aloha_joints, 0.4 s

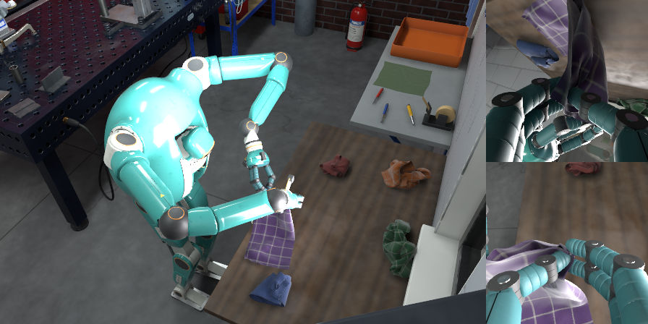R joints 80 50 -75 86 120 -48 37, 512 -11 951, 1 71 -71, 100 -1 1, 0, tips 0 -6 142, 12 7 145, -12 6 145. L joints 89 55 -97 133 -163 47 -161, 413 -8 949, 53 -59 -61, 50 80 -33, 0, tips 0 9 144, 12 -6 146, -12 -8 146. Torso joints 486. Base. Camera 806 -933 2078, -33 63 -70, 91 42 -4
[1.553, 0.954, -1.691, 2.318, -2.837, 0.817, -2.809, 0.00, 0.000, 0.009, 0.144, 0.012, -0.006, 0.146, -0.012, -0.008, 0.146, 1.399, 0.864, -1.306, 1.496, 2.099, -0.839, 0.651, 0.00, 0.000, -0.006, 0.142, 0.012, 0.007, 0.145, -0.012, 0.006, 0.145, 0.486, 0.000, 0.000, 0.000]

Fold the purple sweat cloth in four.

[1.646, 0.937, -1.639, 2.351, -2.768, 0.863, -2.803, 0.00, 0.000, -0.011, 0.133, 0.012, 0.010, 0.138, -0.012, 0.009, 0.138, 1.461, 1.000, -1.305, 1.610, 2.114, -0.830, 0.767, 0.00, 0.000, 0.010, 0.133, 0.012, -0.007, 0.139, -0.012, -0.008, 0.137, 0.486, 0.000, 0.000, 0.000]
